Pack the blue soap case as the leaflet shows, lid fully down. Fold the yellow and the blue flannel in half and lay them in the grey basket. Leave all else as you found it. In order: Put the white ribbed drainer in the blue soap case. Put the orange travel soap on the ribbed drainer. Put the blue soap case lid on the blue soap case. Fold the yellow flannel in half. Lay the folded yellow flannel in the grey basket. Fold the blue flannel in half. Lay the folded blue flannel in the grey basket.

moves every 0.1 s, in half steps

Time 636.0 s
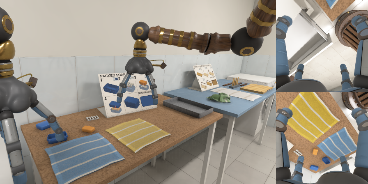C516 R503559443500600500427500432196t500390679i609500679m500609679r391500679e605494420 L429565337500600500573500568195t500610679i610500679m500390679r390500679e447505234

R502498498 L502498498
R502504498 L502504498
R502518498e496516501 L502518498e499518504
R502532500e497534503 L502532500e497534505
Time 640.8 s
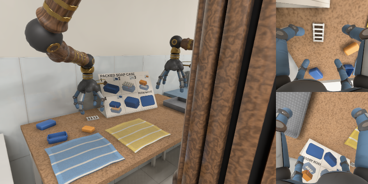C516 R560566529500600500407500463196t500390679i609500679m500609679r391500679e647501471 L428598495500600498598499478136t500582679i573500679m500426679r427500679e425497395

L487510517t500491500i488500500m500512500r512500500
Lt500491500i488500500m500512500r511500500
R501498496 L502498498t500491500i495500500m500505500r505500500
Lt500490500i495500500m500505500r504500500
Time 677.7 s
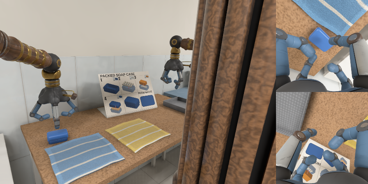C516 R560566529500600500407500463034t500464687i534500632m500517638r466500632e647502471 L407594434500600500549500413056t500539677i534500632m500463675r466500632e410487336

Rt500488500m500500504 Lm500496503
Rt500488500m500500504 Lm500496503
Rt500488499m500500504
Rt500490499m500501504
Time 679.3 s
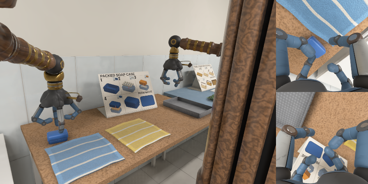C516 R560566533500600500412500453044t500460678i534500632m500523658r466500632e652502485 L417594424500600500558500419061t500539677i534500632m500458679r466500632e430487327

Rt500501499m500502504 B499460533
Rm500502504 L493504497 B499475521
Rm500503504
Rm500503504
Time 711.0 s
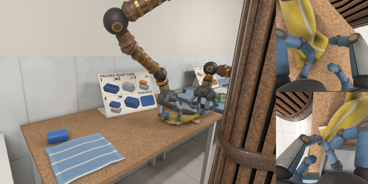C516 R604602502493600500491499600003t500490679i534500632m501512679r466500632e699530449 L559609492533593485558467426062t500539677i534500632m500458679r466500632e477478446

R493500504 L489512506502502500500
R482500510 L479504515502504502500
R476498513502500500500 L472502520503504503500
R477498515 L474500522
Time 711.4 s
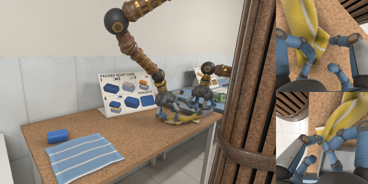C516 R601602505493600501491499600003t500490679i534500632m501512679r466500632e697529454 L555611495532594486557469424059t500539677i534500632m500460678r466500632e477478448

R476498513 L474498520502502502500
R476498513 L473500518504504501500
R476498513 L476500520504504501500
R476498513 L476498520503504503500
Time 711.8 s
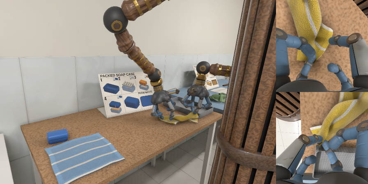C516 R595602508494600501491499600003t500490679i534500632m501512679r466500632e693526461 L549611500531594487555471422059t500539677i534500632m501461678r466500632e476476450

R476498513 L474498520503504503500
R476498513 L474500520502504502500
R478500513 L476500520502504502500
R480498512 L477500517503502503500
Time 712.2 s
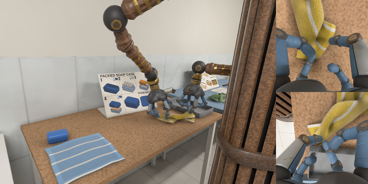C516 R590602511493600501491499600003t500490679i534500632m501512679r466500632e689523468 L544611504530595487553473420059t500539677i534500632m501461678r466500632e476474452

R489498506 L488498509
hold
R502498498 L502498498
hold
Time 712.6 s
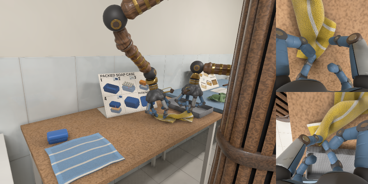C516 R588602512493600501491499600003t500490679i534500632m501512679r466500632e688522469 L541611506529595488553474419059t500539677i534500632m501460678r466500632e475474453

hold
hold
hold
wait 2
L505500497508494507500
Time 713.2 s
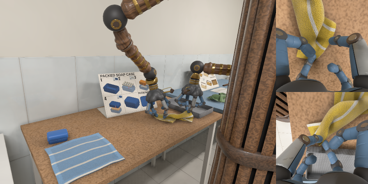C516 R587602512493600501491498600003t500490679i534500632m501512679r466500632e688522469 L541611507528595489554475419059t500539677i534500632m501460678r466500632e475474453

L511502494515486511500
L515500493517482513500
L513500493517482515500e509524447
L513502495517484515500e509522457
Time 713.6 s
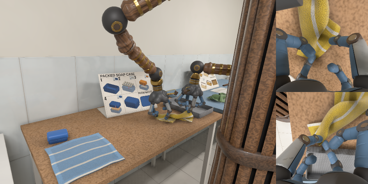C516 R587602512493600501491498600003t500490679i534500632m501512679r466500632e688523469 L543612506519598504565491425061t500539677i534500632m500458679r466500632e476477442

R502498502 L514504497517484513500e509520467
R503498516500496500500 L510508498512486510500e510518479
R506496529500490502500 L506510501508490507500e510516490
R508496535499488504500 L504508499505496505500e507510496
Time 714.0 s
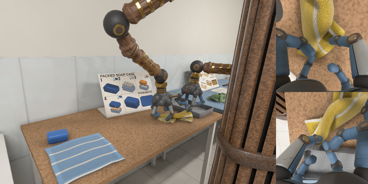C516 R588601517492600501486498599003t500490679i534500632m501512679r466500632e688521472 L544614507512598513572501431061t500539677i534500632m500458679r466500632e479482437

R508496535499488504500
R507494533501488504500
R506494527500488502500e502484528 L502502498500500500500
R503496516
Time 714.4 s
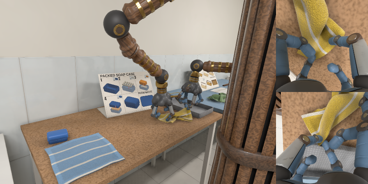C516 R589601524490600500478498597003t500490679i534500632m500512679r466500632e689518477 L545614506511598514572502431061t500538677i534500632m500458679r466500632e479482437

Lt500501500
hold
R502498498
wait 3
Lt500493504m500506501
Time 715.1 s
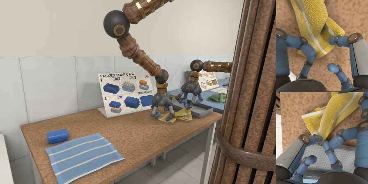C516 R589601524490600499478498597003t500490679i534500632m500512679r466500632e689518478 L545614506511598514572502431061t500538676i534500632m500458679r466500632e479482437

Lt500495505
Lt500495505m500506501
Lt500495504m500506501
Lt500495504m500507501
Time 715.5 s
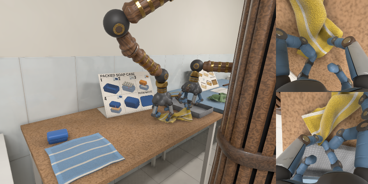C516 R589601524490600499478498597003t500490679i534500632m500512679r466500632e688518478 L545613506512598513572500431049t500533683i534500632m500464681r466500632e479481437

Lt500492502
Lt500487499m500507500
Lt500483496m500507500
Lt500481494m500507500
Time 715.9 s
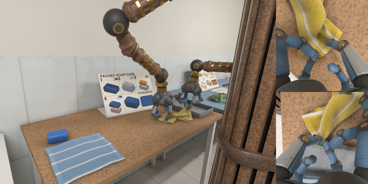C516 R589601524490600499478498597003t500490679i534500632m500512679r466500632e688518478 L545612506513598512572499430035t500526684i534500632m500471681r466500632e478480438

Lt500482493m500507500
Lm500507500
Lt500491496m500508499
Lm501509498
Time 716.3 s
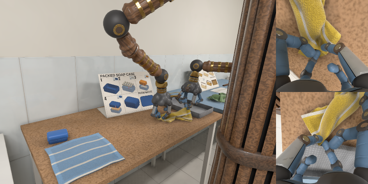C516 R589601524490600499478498597003t500490679i534500632m500512679r466500632e688518478 L544613507511598514572502431010t500508678i534500632m499479681r466500632e479481437

Lm501510497
Lm501511496
Lm501511495
Lm500512495
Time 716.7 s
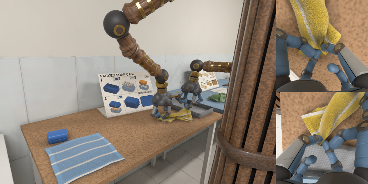C516 R589601524490600499478498597003t500490679i534500632m500512679r466500632e689518478 L544613507511598515572502431006t500508678i534500632m500482680r466500632e479482436

Lm500512495
hold
L503502495m500512495
R503496497500498502500 L503498495m501512494
R503492497499496504500 L503494495m501512494
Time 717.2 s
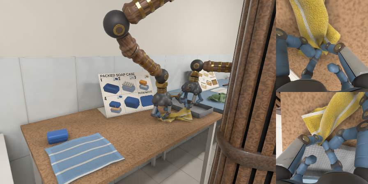C516 R589600524489599499477498597003t500490679i534500632m500512679r466500632e689518477 L544613507511598514572502431004t500510678i534500632m499486680r466500632e479482436

R505490495499494504500 L503490497
R505490495498494502500 L502486498500504500500
R503492495498494502500 L496478499500514500500
R503490497501496504500 L493470497500524500500
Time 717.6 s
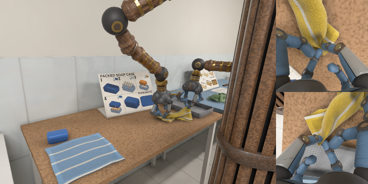C516 R589598523487599498473499596003t500490679i534500632m500512679r466500632e691519477 L544609506512598513567502426003t500511679i534500632m499489678r466500632e477479438

R503492497501496504500 L491464498500530500500
R503492495498494502500 L491460496500532500500
R503490495498494502500 L491460498500532498500e476442542
R503490495499496504500 L491462498498532500500e480446539
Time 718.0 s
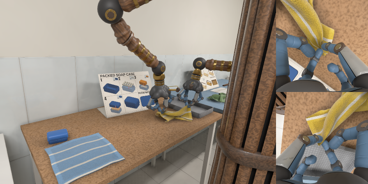C516 R590597523485599497469498595003t500490679i534500632m500512679r466500632e692519476 L542601506515598510548502412002t500511679i534500632m499490678r466500632e471466446

R503494495 L493462497500532500500e484448538
R503496497500498502500 L493466495500528500500e486454532
R503496497 L495480497
R503498497500498500500 L500494498500504500500m500504498
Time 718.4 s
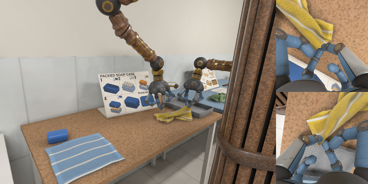C516 R590596523483599496468498595003t500490679i534500632m500512679r466500632e693520475 L540596506516598508533502406000t500509678i534500632m500493676r466500632e468458451

R502498498
hold
hold
Lt500512503m500493501
hold
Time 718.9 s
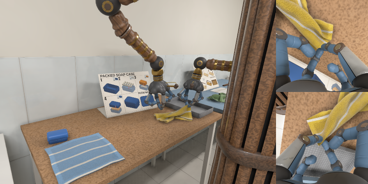C516 R590596523484599496467498595003t500490679i534500632m500512679r466500632e693519476 L540596506516598508533502406000t500511679i534500632m500493676r466500632e468458451

Lt500512502
Lt500512502m500493501
Lt500512501m500493500
Lt500512501m500493500
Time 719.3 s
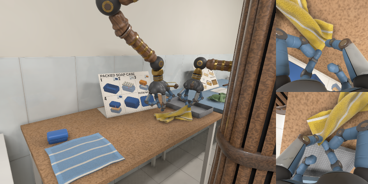C516 R590596523484599496467498595003t500490679i534500632m500512679r466500632e693519476 L540596506516598508533502406024t500528682i534500632m500484677r466500632e468458451

Lt500512500m500493500
Lt500506499m500493500
Lt500502498m500493500
Lt500497497m500492501
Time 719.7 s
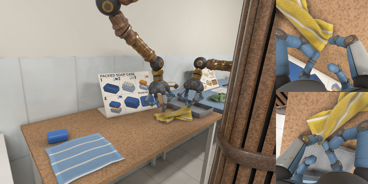C516 R590596523484599496467498595003t500490679i534500632m500512679r466500632e693519476 L540596506516598508533502406042t500537681i534500632m500476677r466500632e468458451

Lt500495497m500490502
Lt500495497m500491502
L504502499
R502502500500502500500 L507518503498494498500
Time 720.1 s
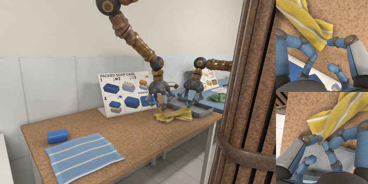C516 R590596523484599496467498595003t500490679i534500632m500512679r466500632e693519476 L540596506516598508533502406046t500532678i534500632m500467679r466500632e468458451

R500506500 L510534506498486498500
R498508502500502498500 L510544508498482500500
R498506502502502498500 L510544506498482500500
R500504502502502498500 L507538503498488500500
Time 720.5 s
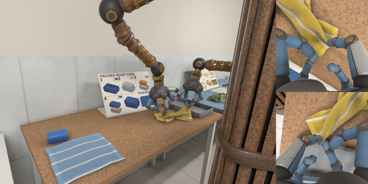C516 R589598524485599496469499595003t500490679i534500632m500512679r466500632e692519477 L542605508516598507544500410047t500532677i534500632m500465679r466500632e472468450

R500506500 L504532501500496500500
R500506500500502500500 L502526500
R500506500502502500500 L503522497
R500506502502502498500 L502518498
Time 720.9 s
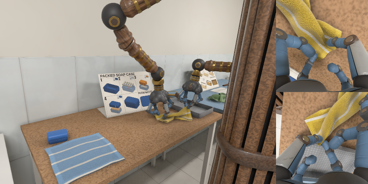C516 R589599524486599497470498595003t500490679i534500632m500512679r466500632e691519477 L543612508516598507546499411046t500532677i534500632m500466678r466500632e475473450

R500504500 L502516498
L502512498
hold
hold
